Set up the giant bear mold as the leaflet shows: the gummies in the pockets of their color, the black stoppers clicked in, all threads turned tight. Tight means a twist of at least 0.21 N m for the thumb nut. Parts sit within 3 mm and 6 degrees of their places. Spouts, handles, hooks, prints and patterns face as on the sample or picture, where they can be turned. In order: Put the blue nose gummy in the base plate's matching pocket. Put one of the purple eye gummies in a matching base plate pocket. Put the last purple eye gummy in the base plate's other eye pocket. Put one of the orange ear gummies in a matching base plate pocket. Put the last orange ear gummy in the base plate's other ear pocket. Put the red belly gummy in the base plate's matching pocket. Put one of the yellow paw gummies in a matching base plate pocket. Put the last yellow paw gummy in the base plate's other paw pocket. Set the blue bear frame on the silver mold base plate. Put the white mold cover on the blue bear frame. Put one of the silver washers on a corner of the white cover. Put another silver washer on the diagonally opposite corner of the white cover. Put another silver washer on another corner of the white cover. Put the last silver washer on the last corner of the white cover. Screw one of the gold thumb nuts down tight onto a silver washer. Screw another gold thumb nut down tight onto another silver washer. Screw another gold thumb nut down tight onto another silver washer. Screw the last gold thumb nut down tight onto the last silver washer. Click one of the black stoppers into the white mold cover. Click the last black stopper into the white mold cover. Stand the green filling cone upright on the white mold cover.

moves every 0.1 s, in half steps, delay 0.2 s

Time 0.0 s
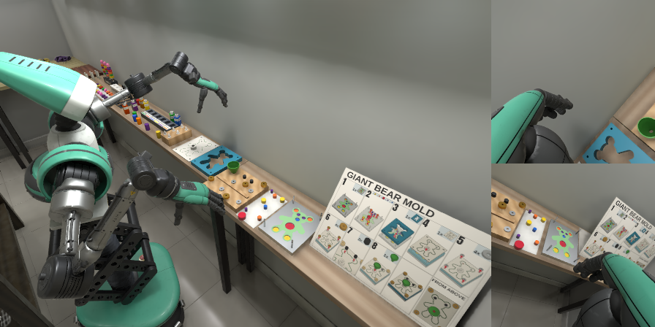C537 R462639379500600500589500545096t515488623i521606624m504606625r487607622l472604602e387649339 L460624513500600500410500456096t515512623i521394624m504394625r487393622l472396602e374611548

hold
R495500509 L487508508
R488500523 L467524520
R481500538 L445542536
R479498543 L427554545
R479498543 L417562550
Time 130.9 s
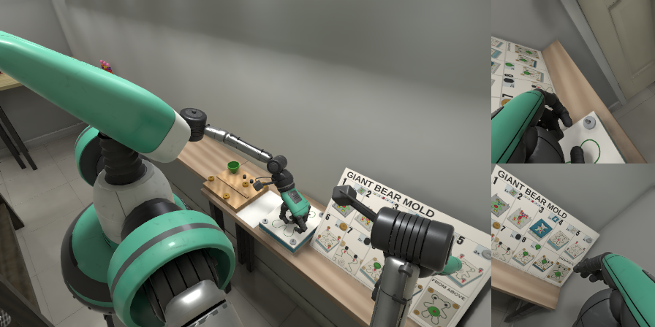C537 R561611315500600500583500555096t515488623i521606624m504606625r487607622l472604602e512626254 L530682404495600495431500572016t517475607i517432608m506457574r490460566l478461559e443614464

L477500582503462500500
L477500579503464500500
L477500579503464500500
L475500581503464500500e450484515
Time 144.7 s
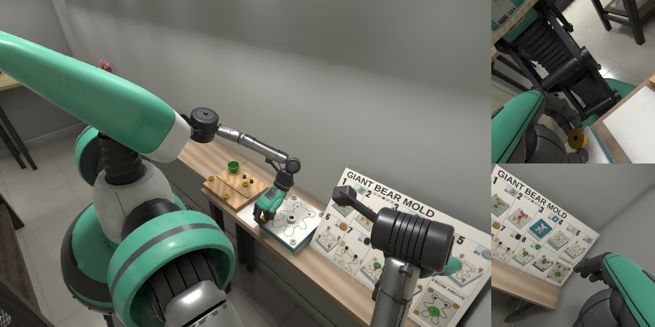C537 R561611315500600500583500555096t515488623i521606624m504606625r487607622l472604602e512626254 L510686415500600500560499580026t515475624i524433625m506434625r490457556l478458551e454612458

L497498500499382499500
L500498500499382499500e410478546
L500498500499386499500t500501500m500499500r500501501l500501501
L500498500499406499500t500501500m500499500e452452521
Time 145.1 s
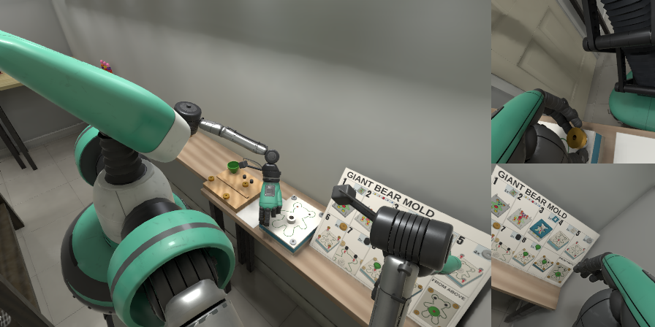C537 R561611315500600500583500555096t515488623i521606624m504606625r487607622l472604602e512626254 L510686415500600501483499599026t515474624i524432625m506433626r490457556l478458551e436610468

L499498499499426499500
L500498500499438499500m500499500r500501504l501501503
L499498499499440499500i500499500e487468503
L497498497500440500500m500499500l501502504e487490503
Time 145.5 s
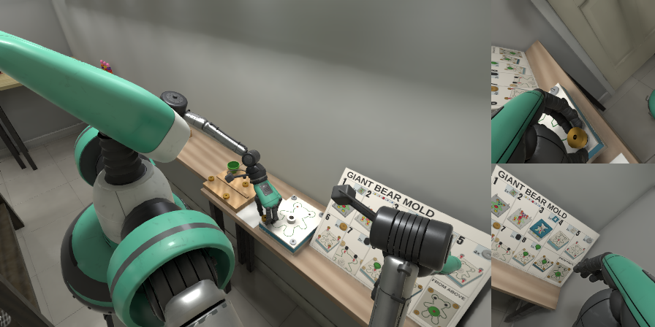C537 R561611315500600500583500555096t515488623i521606624m504606625r487607622l472604602e512626254 L510686415500600500436499577027t515475624i524432625m506432626r490458557l478459552e430601471

L497500497500440500500r500501505l500501505
L499502501500438500500r500501505
L501500501500430500500
L501500501500414500500l500500502
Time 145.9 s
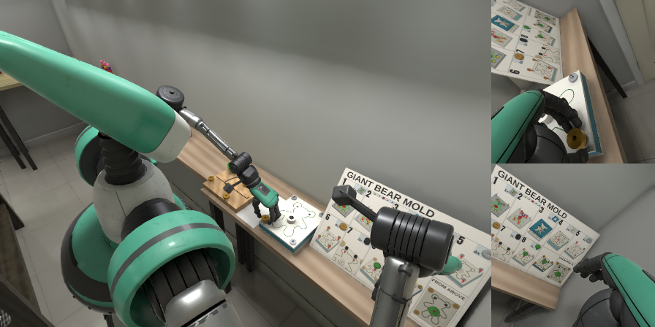C537 R561611315500600500583500555096t515488623i521606624m504606625r487607622l472604602e512626254 L509686415499600500408499540028t515475624i524431625m506431626r490460564l479461558e426602472

L501498499501398499500e525552489
L503498497501386499500r500500501
L504498499501382499500
L503500500501382499500e583550455
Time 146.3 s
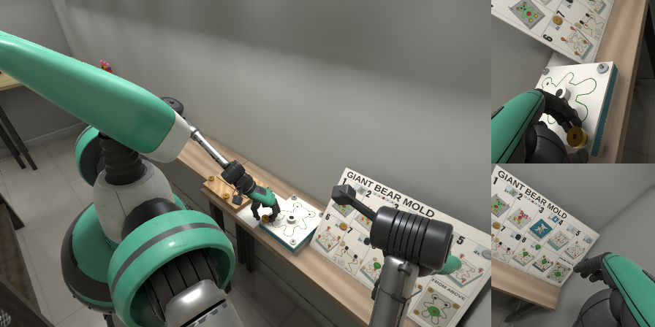C537 R561611315500600500583500555096t515488623i521606624m504606625r487607622l472604602e512626254 L509686415499600499401499485028t515475624i524431625m506431626r490460565l478461560e430613470

L500500500503384500500
L500500497501384501500e582550438
L499502496500394503500t500497500i500503500m500504499e574534442
L499500499501428501500t500496500i500505500m500506500e553508461
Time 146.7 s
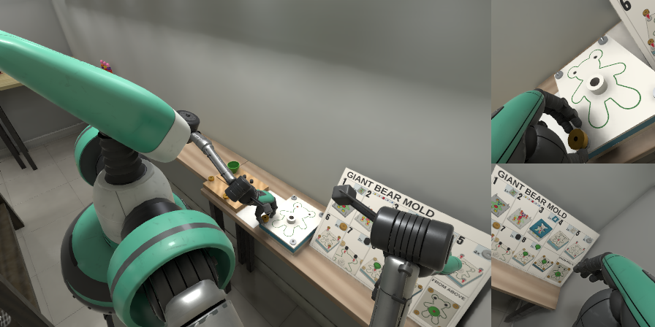C537 R561611315500600500583500555096t515488623i521606624m504606625r487607622l472604602e512626254 L510686415501600499452499412028t515475624i524431625m506431626r490460566l478461560e445623460

L500498500501462501500m500505500
L500498500501482501500t500499500i499500500m500499500
L500500500500502503500t501495499i499501500m500501499r500500499l501500499
L499500501501548501500t501491498i499503499m500503498r500500497l501500497
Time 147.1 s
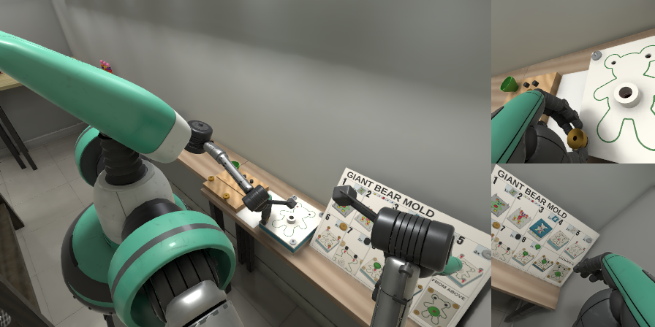C537 R561611315500600500583500555096t515488623i521606624m504606625r487607622l472604602e512626254 L510686415501600499486499401023t515473624i524435625m506435626r490460566l478461560e452625454

L499500501500590500500t501490497m500505498e453454550
L499500501500612500500t500489497i500505498m500505498r500500497
L499500501500618500500r500500497l501500497e421444559
L499500501500618500500
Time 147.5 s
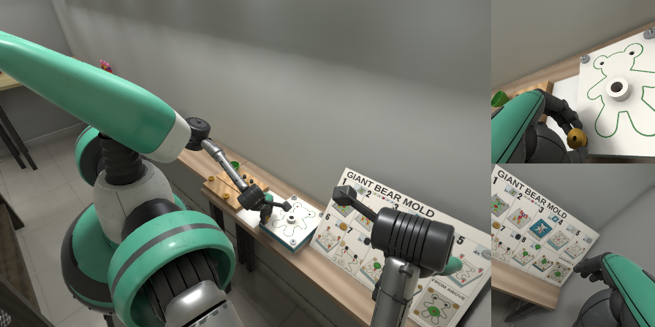C537 R561611315500600500583500555096t515488623i521606624m504606625r487607622l472604602e512626254 L510686414500600499440499420021t516471624i523436625m506435625r491460563l479461557e445618462

L499500501499618501500r500500497e414452545
L499500501499618501500i499505499r499500497l500500498
L499500501497612500500e451446520
L499500501499594499500
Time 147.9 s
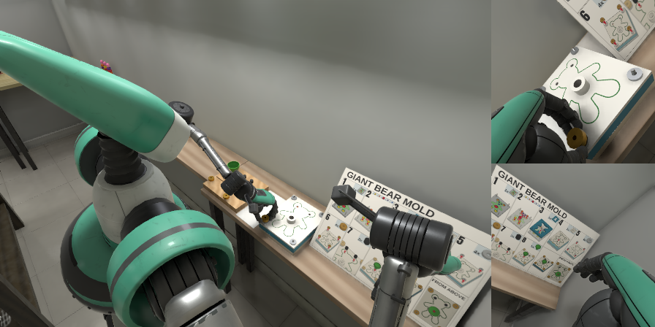C537 R561611315500600500583500555096t515488623i521606624m504606625r487607622l472604602e512626254 L510686415499600500402499479020t516471624i524435625m506436625r491460560l480461554e430609470

L500498500499576499500r500499498l500499498
L500500500497568500500e523434493
L500498500497560500500
L503498503499552499500e522466491
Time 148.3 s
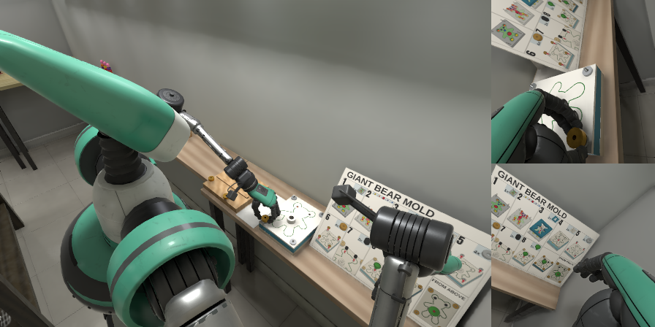C537 R561611315500600500583500555096t515488623i521606624m504606625r487607622l472604602e512626254 L509686415499600500411499545020t515471624i524436625m506435625r490460557l479460552e429597471

L503498500501548499500r500498499l500499499e501522501
L503498500500550500500
L500498500500552500500e487570506
L501500501500570500500e500582497
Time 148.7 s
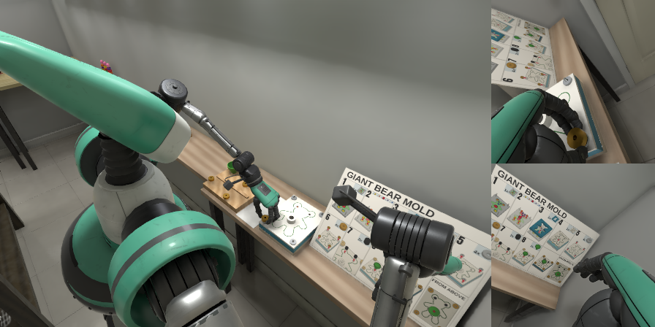C537 R561611315500600500583500555096t515488623i521606624m504606625r487607622l472604602e512626254 L510686415500600500429500570020t516471624i524436625m506436624r490459557l478459551e431598470

L501500501500594500500
L500500500499612501500
L501500499499618501500
L501500499500618500500e591514451
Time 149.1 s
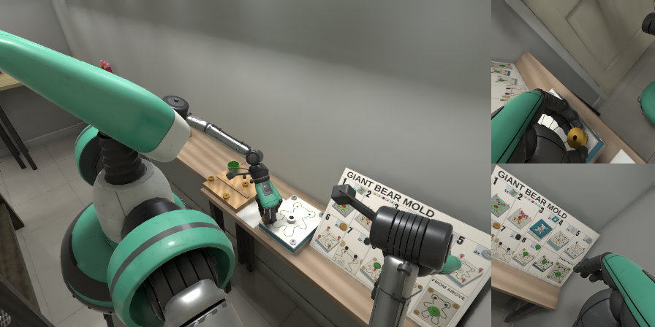C537 R561611315500600500583500555096t515488623i521606624m504606625r487607622l472604602e512626254 L510686415500600500475500597020t516471624i524435625m506436625r490458556l478459551e436611468

L500498500500618500500
L499498499501618501500t498490498r499499499l500499500e587496438
L500500497503614500500e585488436
L501498499503590500500
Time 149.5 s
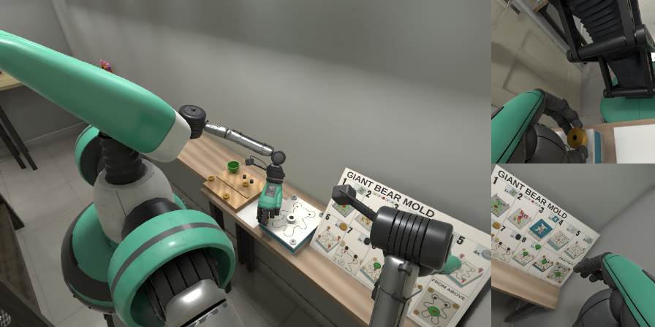C537 R561611315500600500583500555096t515488623i521606624m504606625r487607622l472604602e512626254 L510686415501600499553501585020t516471624i524435625m506436625r490458556l478459551e453613457

L500498500503558500500
L499498501503528500500
hold
Lt499492498i499505499m500502500
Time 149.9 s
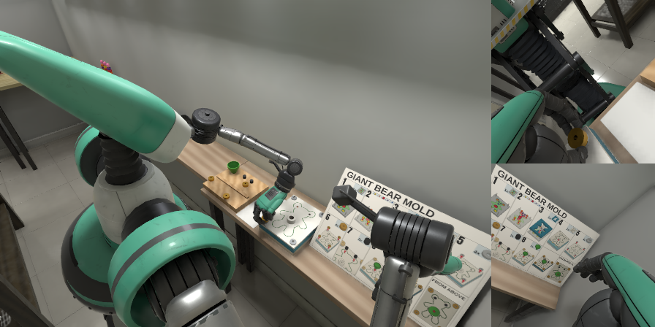C537 R561611315500600500583500555096t515488623i521606624m504606625r487607622l472604602e512626254 L510686415501600499589500545020t515471624i524435625m506436624r490457556l478458551e461612451

Lt499493498i499504499
Lm500502500
Lr500500501
hold
hold
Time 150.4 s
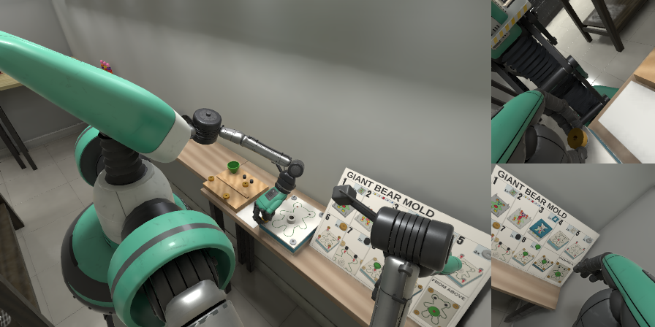C537 R561611315500600500583500555096t515488623i521606624m504606625r487607622l472604602e512626254 L510686415501600500590500543021t515471624i523435625m506436625r490457556l478458551e462612450

hold
L499498501500504500500t500496499i500502499m500501499e507492496
L499498501500500500500t500499500i500501500m500501500
L499498501500462500500t500501500i500499500m500499500
L499500501500416500500t500501500i500498500m500498500
L497500503500390500500t500502500i500497500m500497500e431504558
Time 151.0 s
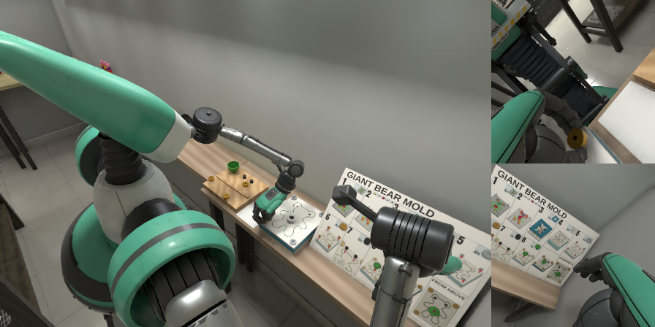C537 R561611315500600500583500555096t515488623i521606624m504606625r487607622l472604602e512626254 L510686415500600500582500557023t514473624i524434625m506435625r490457556l478458551e461611451

L499500501499384499500
L499498501499384499500t500502500i500499500e416490559
L499500499497384500500
L500498500499382499500m500499500r500500503l501502502
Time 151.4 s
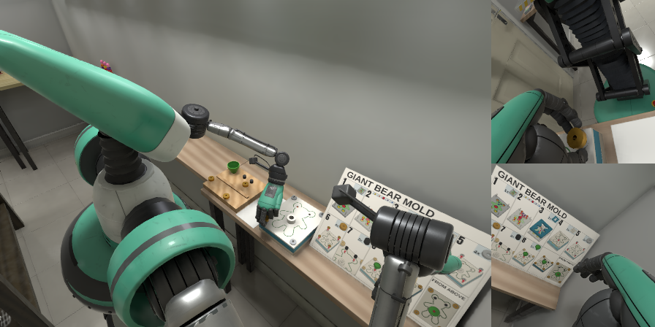C537 R561611315500600500583500555096t515488623i521606624m504606625r487607622l472604602e512626254 L510686415500600501527499596027t514474624i524432625m506432625r490457556l478458551e446611463

L499498499499386499500t501501500r500502506l501503504e420470536
L499498499499404499500i500499500r500501504l500502504e446456524
L499498499499424499500l500501503e475444511
L500500500500434500500r500500502
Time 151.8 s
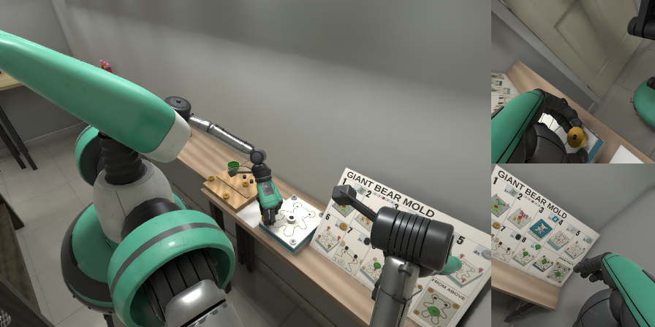C537 R561611315500600500583500555096t515488623i521606624m504606625r487607622l472604602e512626254 L510686415500600500453500588028t515475624i524432625m506431625r490459561l478460554e431605470

L500498500500438500500l501500502
L499498499499444499500r500500502e506450495
L497498497499450499500r500500502l501500502
L497500497500452500500l500500502
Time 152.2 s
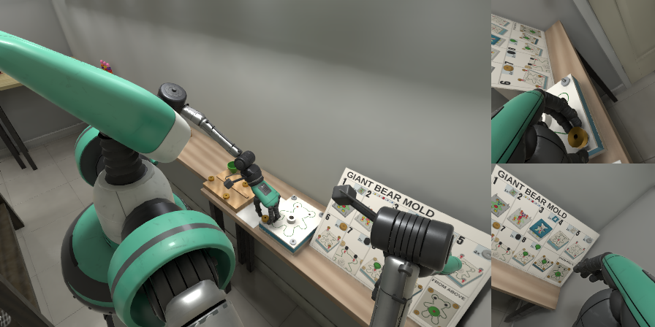C537 R561611315500600500583500555096t515488623i521606624m504606625r487607622l472604602e512626254 L510686415500600500420500560029t515475624i524431625m506431625r490458563l479461557e431594470

L500502500500450500500
L500500503500434500500r500501501l500500502e480554507
L501500501500412500500
L501498499500394500500r500501501e528556489
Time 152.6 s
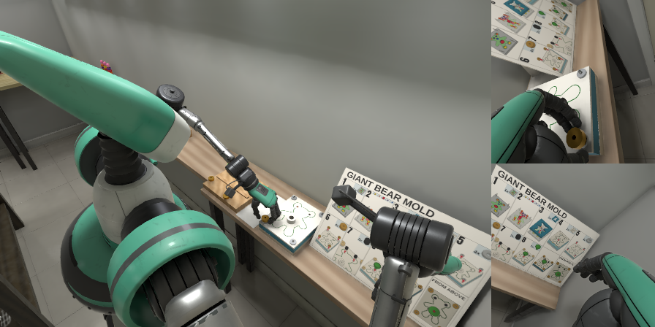C537 R561611315500600500583500555096t515488623i521606624m504606625r487607622l472604602e512626254 L509686415499600499404499527029t515475624i524431625m506431625r490459565l478461559e427601472

L503498497501386499500
L501498499501384499500
L501500499501382499500e585550454
L500500500501382501500
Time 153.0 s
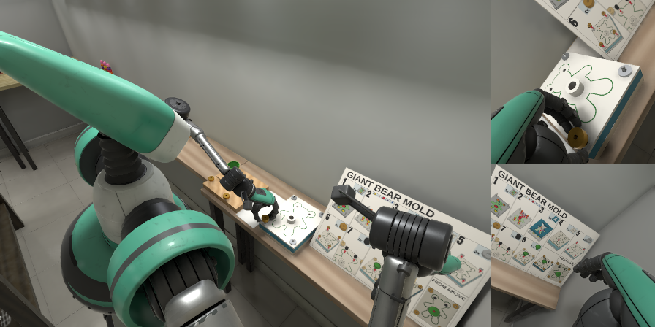C537 R561611315500600500583500555096t515488623i521606624m504606625r487607622l472604602e512626254 L510686415500600498411499453029t515475624i524431625m506431625r490460566l478461560e435612468

L501500499501384501500e582548438
L499500499501404501500t500495500i500504500m500505500
L499500499501442501500
L499500499500474503500t500495500i500504500
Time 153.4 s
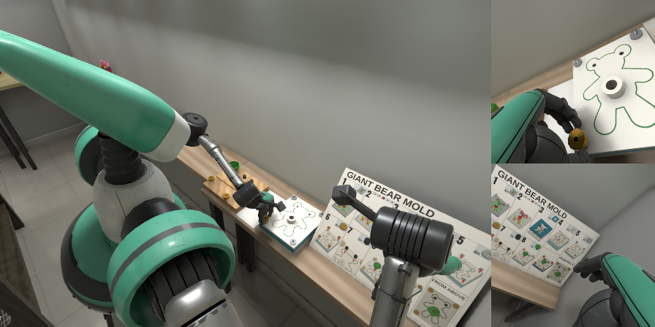C537 R561611315500600500583500555096t515488623i521606624m504606625r487607622l472604602e512626254 L510686415501600499469499405028t515475624i524432625m506432625r490460566l478461560e450622458

L499500501500488503500t500498499i500499500m500500499e515494492
L500500500501516501500t501494498i500501499m500502498r500500499l501500498e507468507
L500502500500562500500t501490497i499503499m500504498r500500497
L500500503500600500500l501500497
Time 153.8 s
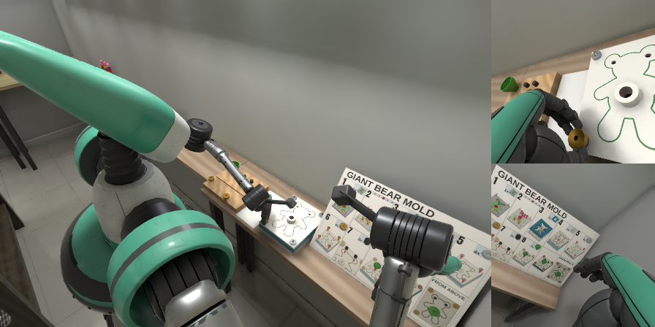C537 R561611315500600500583500555096t515488623i521606624m504606625r487607622l472604602e512626254 L510686415500600499477499403023t515472624i524434625m506435625r490460565l479461559e453621456

L497500503500614500500t501490498i499504499m500504499r500500497
L499500501500618500500t500490498r500500497l501500497
L499500501500618500500i500504499m500504499e415452546
L499500501500618500500r500500497l500500498
